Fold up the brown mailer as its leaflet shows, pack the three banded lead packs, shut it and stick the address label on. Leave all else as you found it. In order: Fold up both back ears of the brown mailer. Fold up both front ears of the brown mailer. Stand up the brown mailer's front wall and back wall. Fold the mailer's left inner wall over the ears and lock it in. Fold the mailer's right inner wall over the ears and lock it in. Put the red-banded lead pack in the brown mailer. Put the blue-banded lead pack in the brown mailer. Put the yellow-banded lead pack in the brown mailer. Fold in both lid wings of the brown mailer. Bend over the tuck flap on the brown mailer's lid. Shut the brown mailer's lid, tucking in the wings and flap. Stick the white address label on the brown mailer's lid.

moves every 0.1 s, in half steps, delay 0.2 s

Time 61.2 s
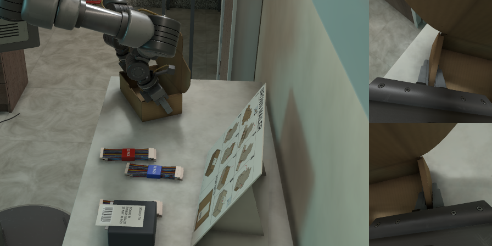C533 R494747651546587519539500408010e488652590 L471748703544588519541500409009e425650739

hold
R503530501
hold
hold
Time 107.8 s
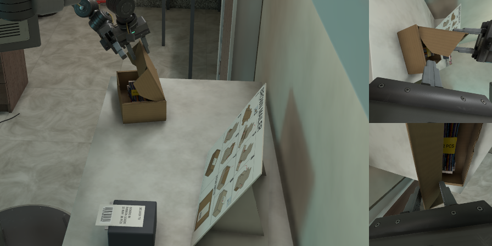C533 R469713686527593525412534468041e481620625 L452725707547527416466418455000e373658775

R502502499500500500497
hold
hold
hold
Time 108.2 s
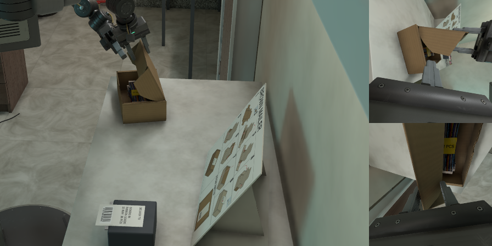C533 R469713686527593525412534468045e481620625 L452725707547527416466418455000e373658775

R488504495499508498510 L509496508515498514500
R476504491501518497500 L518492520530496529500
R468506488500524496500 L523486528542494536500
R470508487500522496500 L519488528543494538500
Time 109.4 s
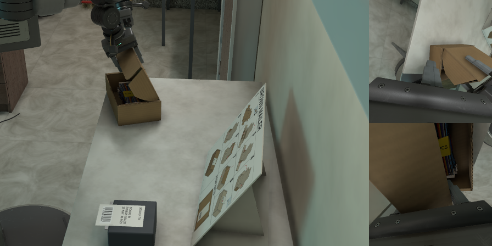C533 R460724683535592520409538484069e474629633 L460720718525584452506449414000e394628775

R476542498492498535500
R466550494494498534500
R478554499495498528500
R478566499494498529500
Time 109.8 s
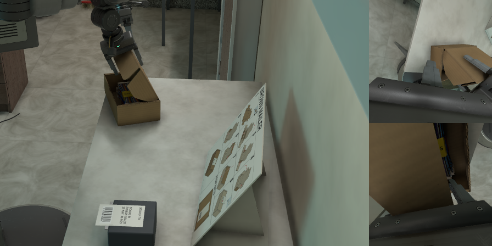C533 R458725683529594519407533484092e475631632 L459720718524585454507451413000e395627774

R481574499493496532500 L505504504
R507504505498500501500
R510502506499500505509
hold
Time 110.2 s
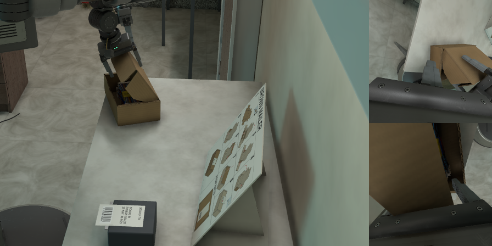C533 R456726682531593520407534485097e474633632 L458719717524585454506451413000e395627774

hold
hold
R500504496
R502504499500500504500 L504502500
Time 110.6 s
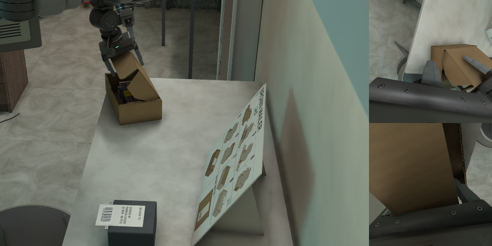C533 R457726684531593519407534485096e474632633 L460720719524585453507450413000e395627774

R503504501
hold
R503504501501500502495 L494504497496498498500
R501504502 L469512486481490490500
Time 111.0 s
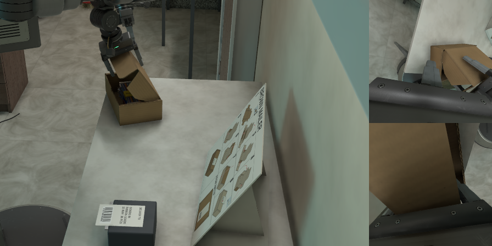C533 R457726683530594519407533485096e474632633 L460720719524585453507451413000e395627774

L441520478463482484500
L425522474454476480500
L424520472452474477500
L426520471452474477500
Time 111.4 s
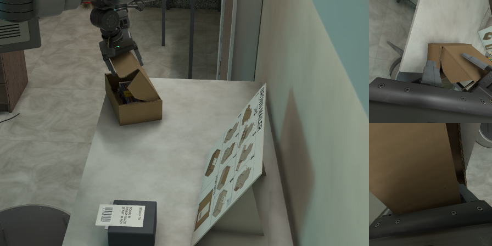C533 R457726683531593519407533485092e474631633 L455722716531578445509441420000e385633778

L430520467452474477500
L435526452455476478500e423578487
L445536433460478479500
L455546410464482482500
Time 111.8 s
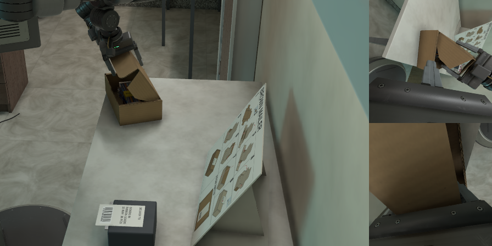C533 R457726683531593519407533485092e474631633 L440726710551552432510417445000e362648782

L470548400468484484500
L490544395474486487500
L509540400481488490500
L524526426488492495500
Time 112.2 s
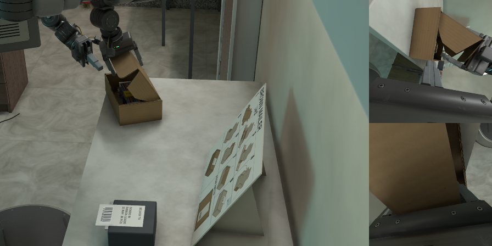C533 R457726683531593519407534485092e474631633 L431734695565527429505405468000e356667774

L530514452
L531508470
R497502499500496504508 L525508476e529512483
R492490498500490507500 L514504485
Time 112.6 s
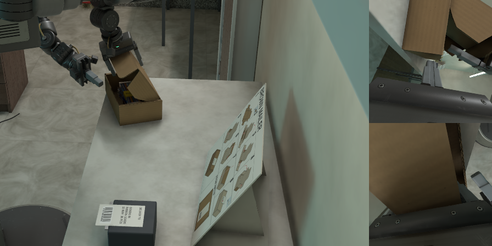C533 R457726683531593519407534485092e474631633 L434739679570517431502403478000e359682763

R485476495500484512500 L506500494
R484466493500480512500
R482460492498480513500
R477450492496488516500e520460479
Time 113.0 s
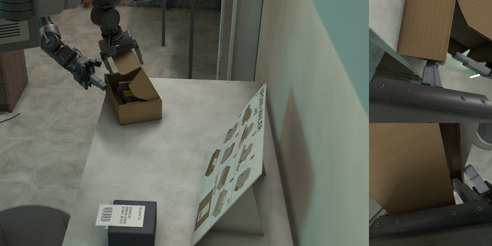C533 R456724683526594520407530480100e476630631 L437740676570517431502403478000e363684761

R477442492493496520500e516452484
R474446492494500517500
R474460492496500514496
R477486492
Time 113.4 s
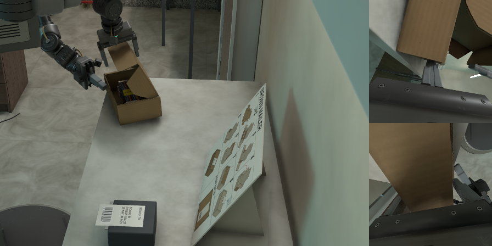C533 R452714681514597520406520471100e479622626 L437740676570517431502403478000e363684761

R483504494499500503487
R489516497
R489524497499498503489
R489530497
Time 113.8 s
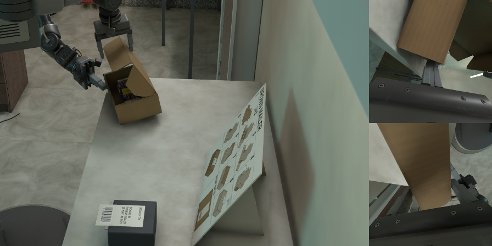C533 R448709680510598519406515471087e480619626 L437740675570518431502403478000e363684761

R484530496
R480528493495500512500
hold
hold
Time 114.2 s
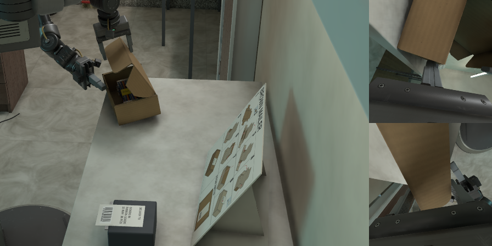C533 R450710680514597521406520471082e479620627 L437741675570518430503403478000e363684761

hold
R495512496495500515518
R508496498495500512522
R517480502495502515500
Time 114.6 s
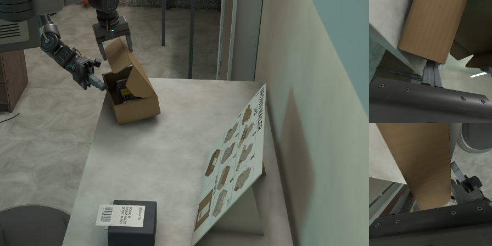C533 R449710680516597521407521471082e479620627 L436741675570518430503403478000e363684761

R525464507494504517500 L501496506
R531460510496502516500 L467490531500502500500
R533460509496500514500 L439480563499502503539
R531448501501500509500 L439472582495500512500
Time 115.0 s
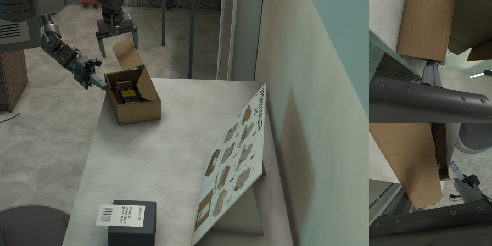C533 R452707681510598518405515472104e481618624 L438740676570517431502403478000e363684762

R530436487505500504460 L461466580491496524500
R537446451518498503460e542468404 L488464571486494536500
R546468416528496505460 L505462561482492545500
R551486392536496507460 L514462561481490550500e492424539
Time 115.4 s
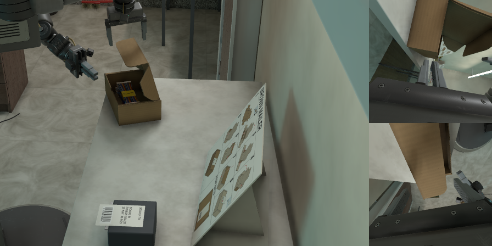C533 R458697681503598518404509472104e484611617 L428735690569521431510402480017e353673771

R549496389539494508460 L518460559480488553500
R545502391539494508474 L518462559482488552500
R544504392536496507500 L520464558481490550500
R544504392534496506500 L531466549481490550500
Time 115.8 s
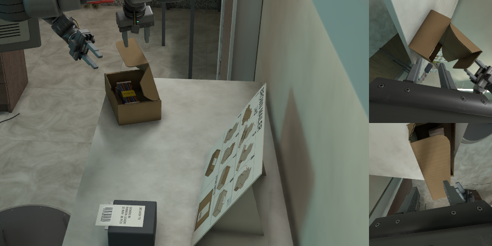C533 R468692663499592540405512471051e495614583 L430728702565534432542409494039e350658779

R545508393535496505500 L544468540479490551500
R545530402536494507500e424558320 L559472526479490551500
R545554414537494509500e420556354 L573474518479490551500
R542576432534496506500e433558405 L580476511482490552500
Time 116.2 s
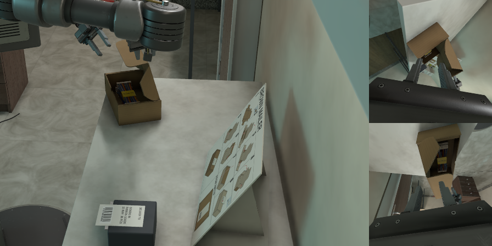C533 R476693642494580560405515471039e489627540 L435721712555546431570429509039e352648783

R534586450530496504500e450556441 L580478511481490550500
R524580465525496504500e470544471 L575480510483492547500
R519566473520498502500 L562482508485492541500
R512536484512500500500 L539488503491496524500
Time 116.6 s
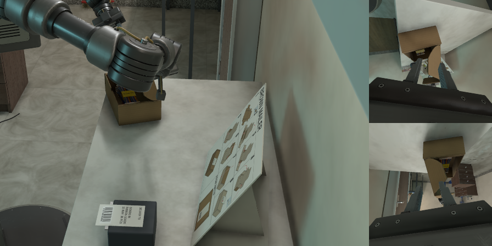C533 R484706628489563576406517472039e476638518 L450716715543554428589460522039e368644782

L514496501496498509500
hold
R497498502500500500500
L498500501500500500500
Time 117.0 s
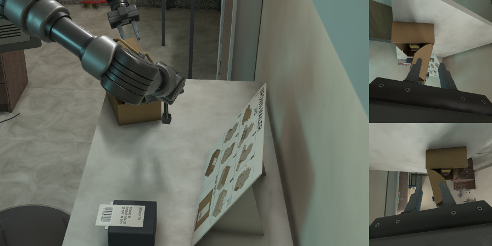C533 R486715624487556582406519472039e473643516 L459713716534556425594479527039e378643779

hold
R496498516501500497500 L502500483
R480494546501498495500 L501502458502498496500e507506496
R471492565500498493500 L504502440501498495500e512510493
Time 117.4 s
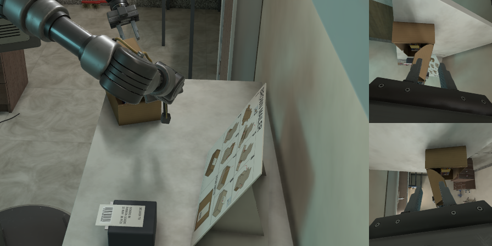C533 R486715624487556582406519472039e473643516 L459713716534556425594479528039e378643779

R472496564 L509502439
R481498555501500497500 L515500445
R485500550 L517500449
R486500547 L517500449
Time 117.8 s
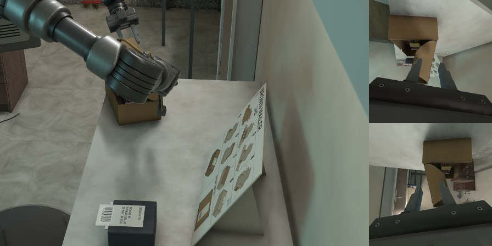C533 R482714634488556582407523471039e476646522 L459714706536556425593477528039e381644778

R484500548 L515500450
R484500548 L514500453
R486500547 L515500454
R487498542500500500493 L514500457500500500493
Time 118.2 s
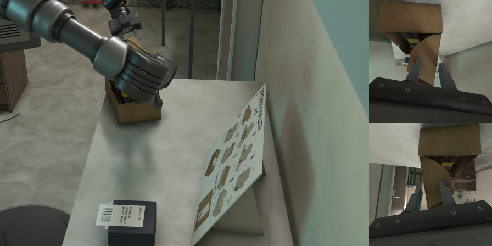C533 R479714643488555582407523471039e480649529 L462714697536556426593477528039e386647775

R490498538 L513498462
R495498531500500500480 L513498470500500500481e523502487
R499498526 L513498479e519500489
R504498519500500500490 L514498488500500500490e516498491
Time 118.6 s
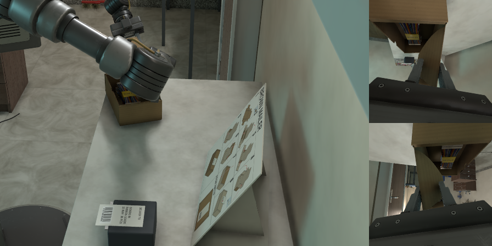C533 R477714652488556582407523471036e482652536 L465714689536556426593477528032e391649772

R506498518500500500490 L516498491e512500493
R507498512500500500494 L512498493500500500495e510500494
R505498509500500500495 L509498495499500498495e507500496
R504498507500502500495 L507498496
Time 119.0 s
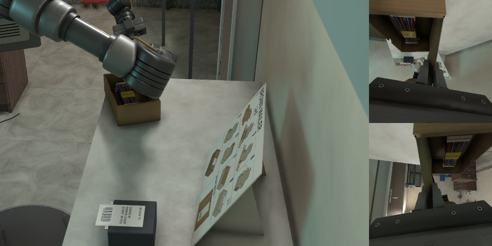C533 R477713656488556582407523471010e483652540 L468713685536556426593477528011e394649770

hold
R501498506 L503498494
hold
hold
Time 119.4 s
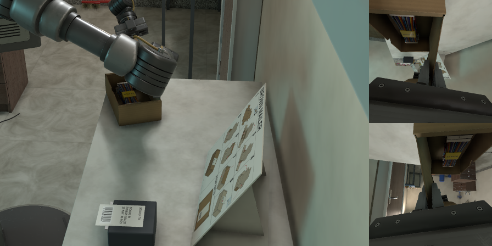C533 R478713657488556582407522470009e484652541 L469713686536556426593477527008e395648770

hold
R499500503504502495500 L499500494501498495500
R500500500505502488500 L497500495502496487500
R500502500508500482500e494508494 L497504495504496479500
R503506501511498475500 L499506494506494474500
R503510501513498470500 L499510494509494467500
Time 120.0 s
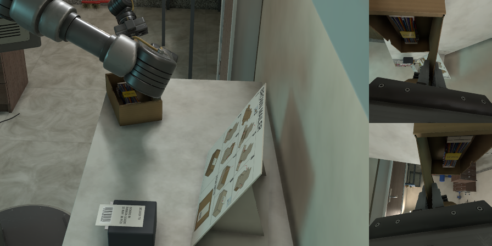C533 R478713656489556582408526470009e483652540 L469713685538556426592473527008e394649770

R504510500515498466500 L499510494510492464500
R504512500516498463500 L500514493510492462500
R506514499516498463500 L500516493510494462500
R506516499517498465500 L500516493511494463500
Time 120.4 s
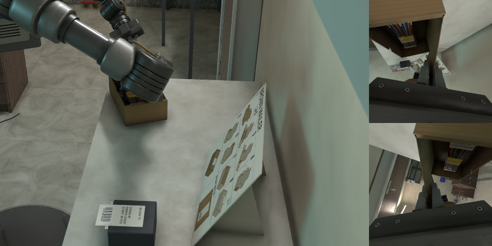C533 R478715656497552585416545469009e481655538 L468715685551552431585454528008e389654771

R507518500517498465500 L503518494511494463500
R507516500516500468500 L503518494511494466500
R507516500515500473500 L503516494508494470500
R504512500513500479500e487524501 L501514495507496475500e488532486
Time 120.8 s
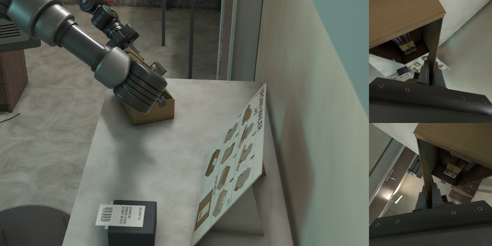C533 R479718655505544590431567472009e477661535 L469718684564544437570433525008e384662769

R503510501509500483500 L501510495505496481500
R501506502507502492500 L501506497
R501502502505502497500 L501502497499498494500
hold
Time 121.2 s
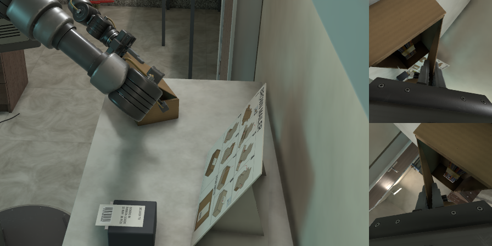C533 R480721655510536593443579475009e475665535 L469721683572536441558421522008e382668767

hold
R501498502503502501522
hold
hold
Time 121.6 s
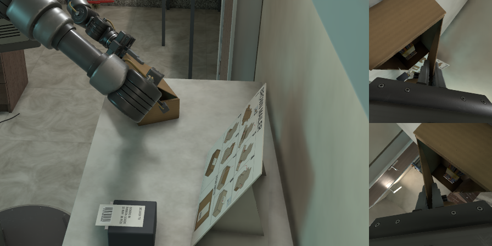C533 R480722655511536593445580476009e475666535 L469722683573535441556420521008e381669767

hold
R502500499503502501513
R499504491
R498508480500500500500
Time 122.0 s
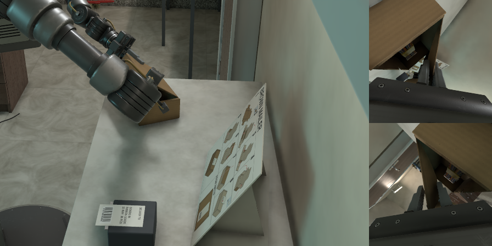C533 R480721655511535593445580477031e474666535 L469722683573535442556420522008e381669767

R503508468
R510506462
R519504452
R522500446
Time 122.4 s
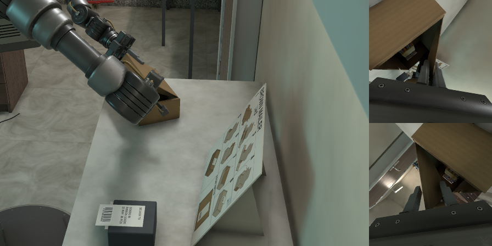C533 R480723652511534593444580477044e473666533 L469722683573535442556420522008e381669767

R523500443
R522498446498500501538
R508490458483508507500
R495480471464518514500
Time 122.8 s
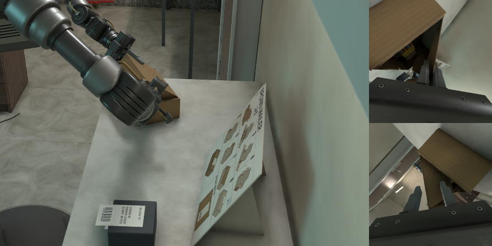C533 R484723642512534593444580477044e471663525 L469722683573535442556420522008e381669767

R483472478454524517500e526436492
R480472481450524517500e537438511
R479476487450524517500e548444539
R477482497451524519500e565444576
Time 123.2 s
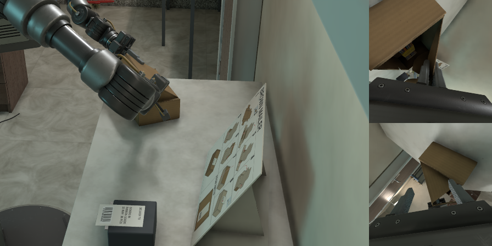C533 R484720635517552584436570469082e472654521 L469722683573535442556420522008e381669767

R477486509451524519500
R478490517450524517500
R478492526450524517500
R478496534449524516500
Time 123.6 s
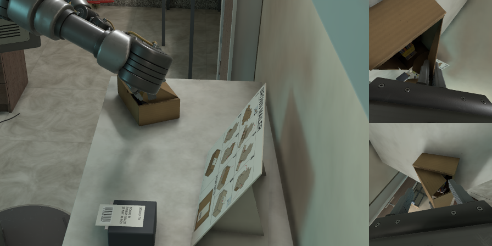C533 R480716633520578559422549461082e484643533 L469722683573535442556420522008e381669767

R472498551457520513500
R463498572468514509500
R457502589484508505500
R454504600e475494641
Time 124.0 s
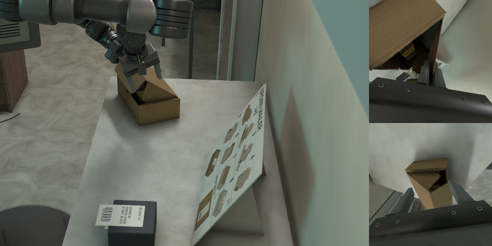C533 R475715640517594530412528462082e495628572 L469722683573535442556420522008e381669767

R460508590
R469506574
R480504542
R493500516
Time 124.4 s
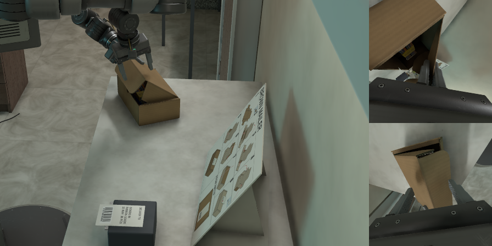C533 R467715658517596522410524463082e492626599 L469722683573535442556420522008e381669766

hold
hold
hold
hold
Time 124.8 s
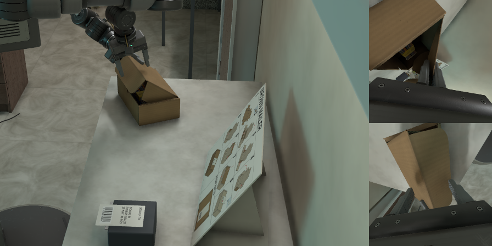C533 R465716664517596522410524463082e490627605 L469722683573535442556420522008e381669766

hold
R500498500
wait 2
R498500501
hold
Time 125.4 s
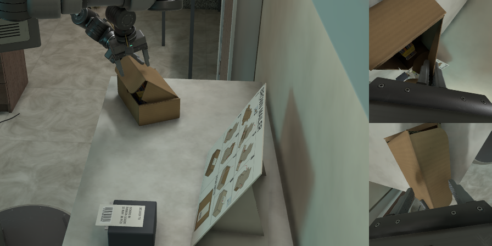C533 R465716664516596523410524463082e490627605 L469722683573535442556420522008e381669766

hold
R501514497500500500488
R501524495500498500500
R501526495
